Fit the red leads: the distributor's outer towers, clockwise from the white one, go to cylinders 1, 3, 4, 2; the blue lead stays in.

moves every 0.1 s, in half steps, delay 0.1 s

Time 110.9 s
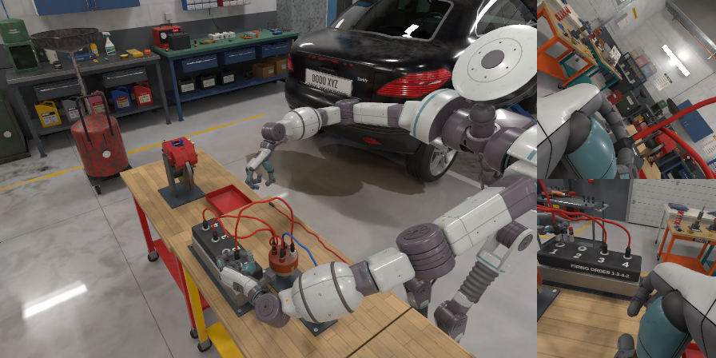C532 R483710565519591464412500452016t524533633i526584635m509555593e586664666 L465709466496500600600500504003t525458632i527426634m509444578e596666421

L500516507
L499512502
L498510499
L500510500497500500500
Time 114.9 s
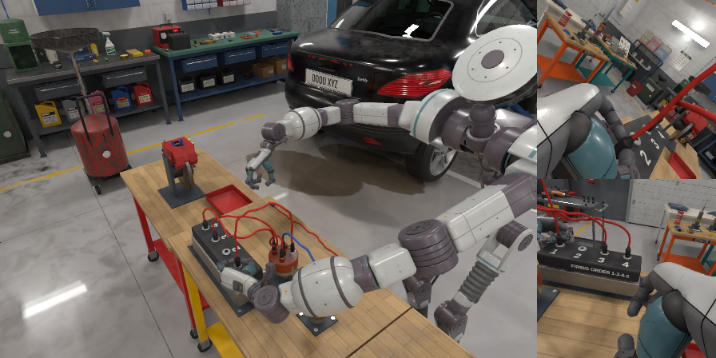C532 R483710565519591464412500452016t524533633i526584635m509555593e586664666 L465719467497528596600500503007t526461632i527423635m509444578e596661418

Lt499509502i499491500m500502508
Lt498505501i499495501m500501510
L499498494t498501500m500500509
L500486476m500500506
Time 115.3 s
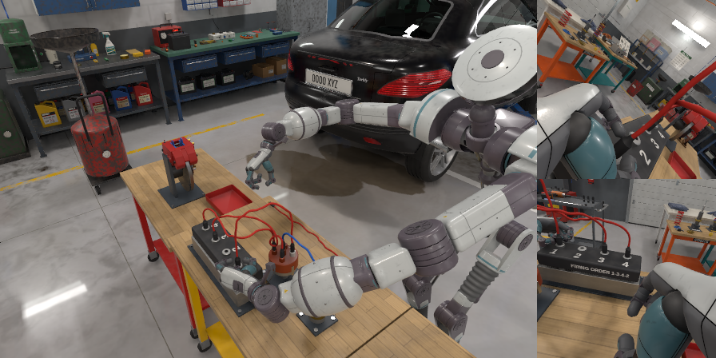C532 R483710565519591464412500452016t524533633i526584635m509555593e586664666 L465719468497528596600500503017t525468634i525416635m509446587e596661418

L501472454m500500504
L506450437500496500500
L511432434502492501500
L514412443505486504500
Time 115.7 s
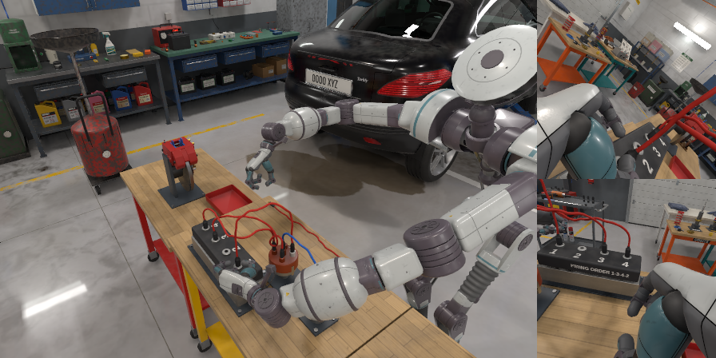C532 R483710565519591464412500452016t524533633i526584635m509555593e586664666 L466709456494528596600501506016t524467633i525416635m509446593e599654410

L521406461506482505500e555426414
L534410477504476505500
L547420490501472506500
L569434493498472503500
